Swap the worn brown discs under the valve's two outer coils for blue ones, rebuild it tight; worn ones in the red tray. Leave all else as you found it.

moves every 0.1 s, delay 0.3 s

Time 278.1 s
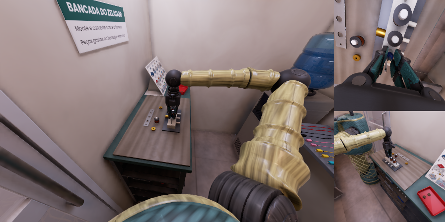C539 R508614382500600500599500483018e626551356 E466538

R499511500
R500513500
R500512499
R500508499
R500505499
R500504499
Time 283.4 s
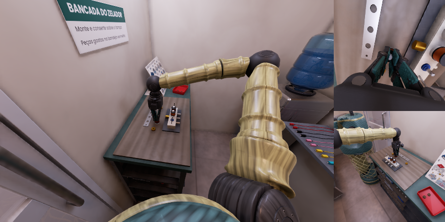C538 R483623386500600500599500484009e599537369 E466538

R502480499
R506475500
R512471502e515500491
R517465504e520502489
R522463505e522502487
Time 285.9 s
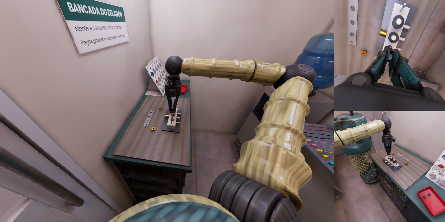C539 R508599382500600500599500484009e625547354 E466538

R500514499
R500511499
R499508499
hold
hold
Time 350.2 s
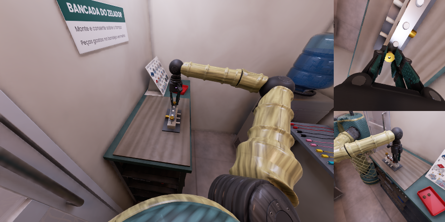C539 R513609412500600500400500507022e622560361 E466538

R499500499499552500500e501502500
R499500499500553500500
R499500499500553500500
R499500499500553500500
R499500499499553500500
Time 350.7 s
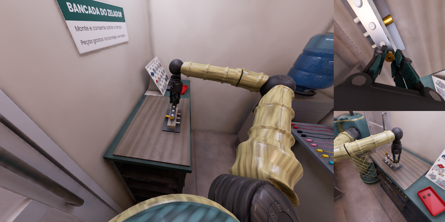C539 R513609412500600500450500586022e622560361 E466538

R499500499499552501500e500501500
R499500499500553500500
R499500499500553500500
R499500499499552500500
R499500499499552500500e500500500
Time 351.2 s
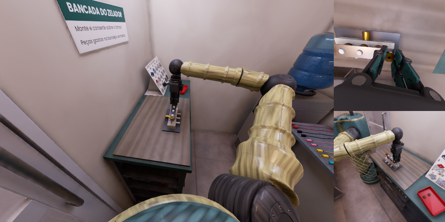C539 R513609412500600500544500590022e622559361 E466538

R499500499500553501500
R499500499500553501500
R499500499500553500500
R499500499499553500500e501501500
R499500499499553501500
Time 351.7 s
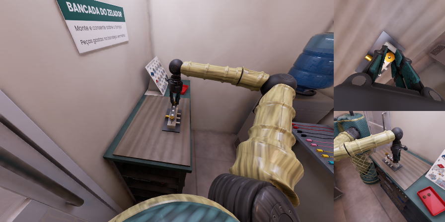C539 R513609412500600500599500514022e622558360 E466538

R499500499500553501500
R499500499500553500500
R499500499500553500500e500500500
R499500499500552500500
R499500499499545500500
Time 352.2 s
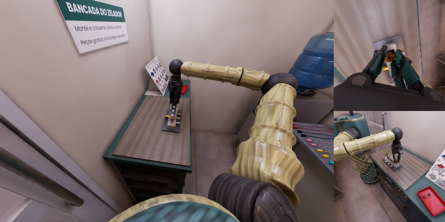C539 R513609412500600500566500425022e622557360 E466538

R499500499499536500500
R499500499500522500500
R499499499500509500515
hold
hold
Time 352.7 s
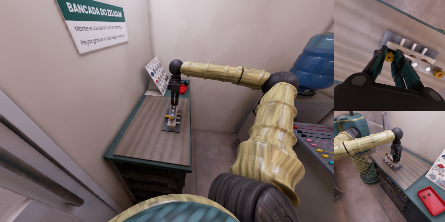C539 R513609412501600500487500401022e622555360 E466538

R500500499
hold
hold
hold
R499499500500488500500
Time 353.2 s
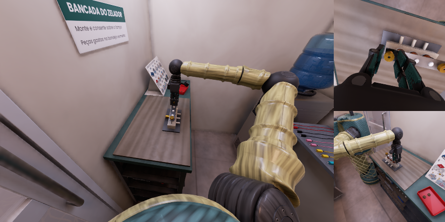C539 R513609412501600500479500402037e622555360 E466538

R500499500500475500500
R500499499500462500500e502505500
R500499499500453500500
R499500500500449500500
R499500500500447500500
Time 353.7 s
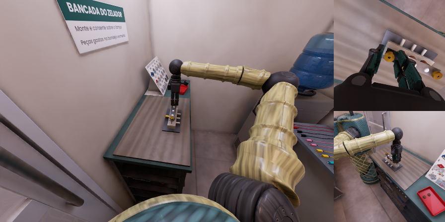C539 R513609412500600500504500400037e622555360 E466538

R499500499501447500500e501504500
R500499499501448500500
R500499500500447500500
R499499500500448500500e500503501
R499500499500448500500
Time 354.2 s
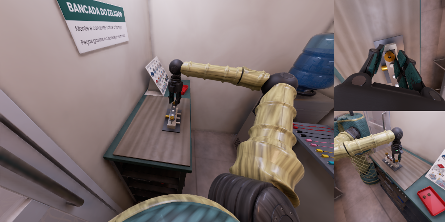C538 R513609412500600500584500446037e622557360 E466538

R500500499501447500500
R500499500501448500500
R499499499501447500500e499502501
R499499499500447500500
R500500499500447500500
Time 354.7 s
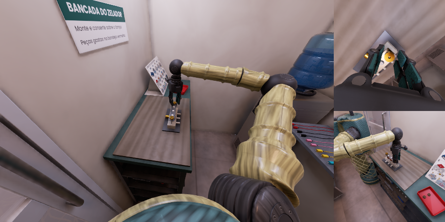C539 R513609412500600500592500539037e622558360 E466538

R500500500501447500500e499503501
R499500500501448500500
R499500499500447500500
R499499499500448500500e500504501
R500499499501448500500
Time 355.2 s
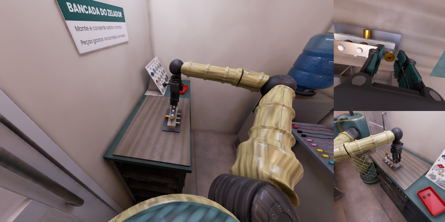C539 R513609412500600500518500598037e622559361 E466538

R500500500501448500500
R500499500501447500500
R499499499500447499500
R499500499500447499500e500503501
R499500499500448500500
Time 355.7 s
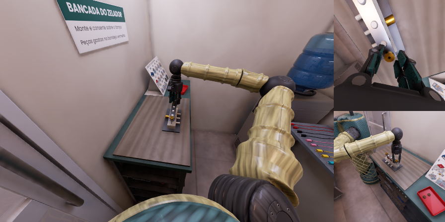C539 R513609412500600500429500570037e622560361 E466538

R500500499500448500500
R500499500501448500500
R499499499501448500500
R499499499500455500500e502505500
R500499500500465500500
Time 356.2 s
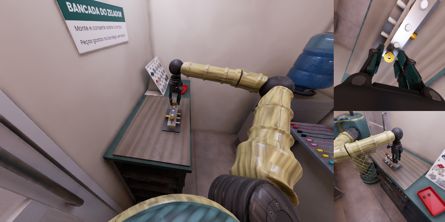C539 R513609412501600500402500480037e622561361 E466538

R500500500500479500500
R500499499500491500500
R499499499
R499500500500501500475
hold
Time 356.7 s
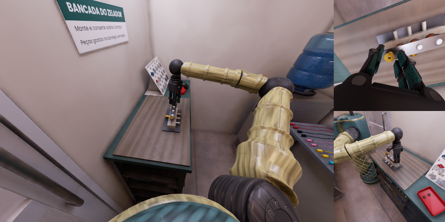C539 R513609412500600500433500426037e622562361 E466538

R500500499500500500500
hold
hold
hold
R500499499500512500500
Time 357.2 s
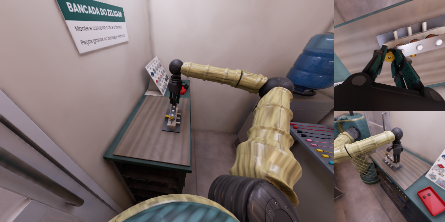C539 R513609412500600500433500425023e622562361 E466538

R500499499500525500500
R499499499500538500500
R499499499500547500500
R500499499500551500500
R500499499499552500500e500500500
R500499499499552500500
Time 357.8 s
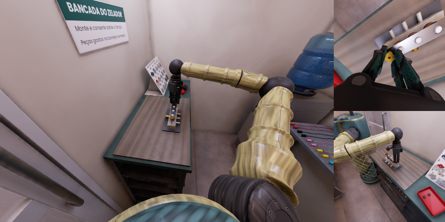C539 R513609412500600500413500451022e622561361 E466538

R500499499500552500500
R499499499500553500500e500500500
R499499499500553500500
R500499499500552500500
R500499499500553500500
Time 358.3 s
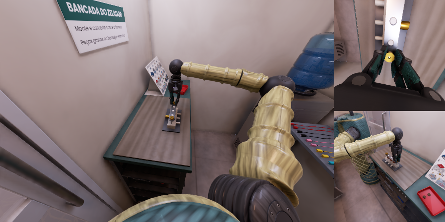C539 R513609412500600500410500543022e622560361 E466538

R500499499500552500500e500500500
R500499499499553500500
R499499499499553500500
R499499499500553500500
R499499499500553500500e500500500
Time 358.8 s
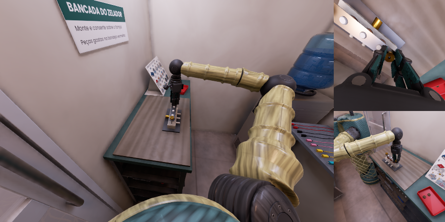C539 R513609412500600500485500599022e622559361 E466538

R500499499500553500500
R500499499499552500500
R500499499499552500500
R499499499500553500500e500500500
R499499499500553500500
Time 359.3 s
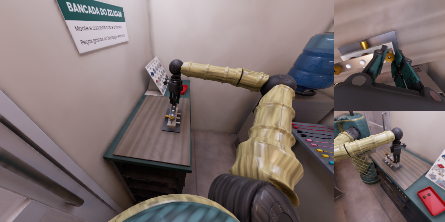C539 R513609412500600500574500568022e622559360 E466538

R499499499500552500500
R499499499500552500500
R500499499500553500500e502500499
R500499499500553501500
R500499499500552501500
